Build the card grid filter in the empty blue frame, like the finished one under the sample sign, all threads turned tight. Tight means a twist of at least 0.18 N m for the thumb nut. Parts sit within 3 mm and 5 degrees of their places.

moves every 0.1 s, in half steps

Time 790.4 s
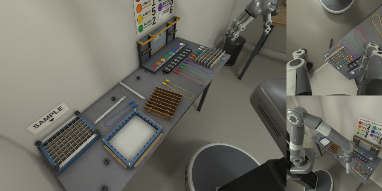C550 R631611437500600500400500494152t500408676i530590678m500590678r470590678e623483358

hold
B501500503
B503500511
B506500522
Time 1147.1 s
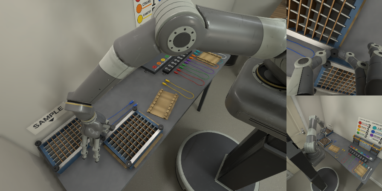C550 R438671328500600500457500410021t500477676i530600674m500522677r470607671e517542332

R498500502500600500500
R498500502500600500500
R498500502500600500500t500513495i500498501m500479492r500498501
R500500504500600500500e505508461
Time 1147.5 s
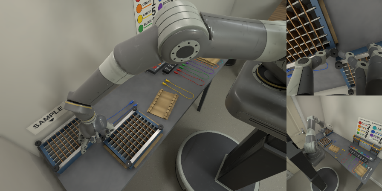C550 R438672328500600499406500467021t500477676i530598675m500522677r470603673e517543326

R500500504500600500500
R500500504500600500500m500480492r500498501
R500498506500602500500i500499500
R500500506500600500500
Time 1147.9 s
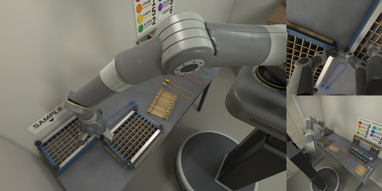C550 R438672328500600499410500544021t500477676i530597676m500521677r470601674e518546318

R500500504500600500500i500499500r500498501
R502500506500602498500i500498500
R502500506500602498500
R502500504502600500500e507522463
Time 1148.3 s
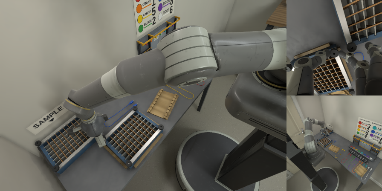C550 R438672328500600499469501595021t500477676i530594676m500521677r470600675e519549312

R504500504502600500500
R504500502500600500500t500515495m500479492r500499500
R504500502500600500500
R504500502500602500500
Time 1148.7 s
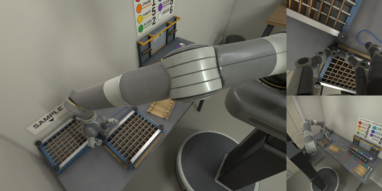C550 R438672329499600499545501589021t500477676i530594676m500521677r470598675e521554305

R504500502500602498500m500480492r500497501
R504500500500600498500e510530471
R504500500500600500500t500514495m500481493r500497501
R504500500500598500500
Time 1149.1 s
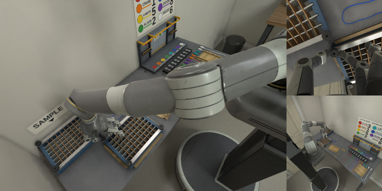C550 R438672329499600499595501530021t500477676i530594676m500521677r470595676e523560300

R502500500500566498500
hold
R502498500502502500500t500513495m500482493
hold
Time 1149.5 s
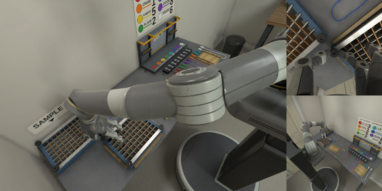C550 R439672328500600500599500511021t500477676i530594676m500521677r470595676e523562298

R500500500500500500500
Rt500512496m500483494
R500498500t500506498m500492497
R502496500t500499500m500499500
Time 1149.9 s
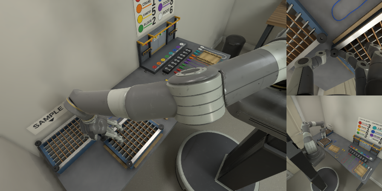C550 R438672328500600500599500511022t500477676i530594676m500522678r470595676e523562298

R502486500t500498500m500501500
R500472500t500497500m500502500
R500472500500472500500t500496500m500504500
R502488500500428500500t500496500i500513494r500514493
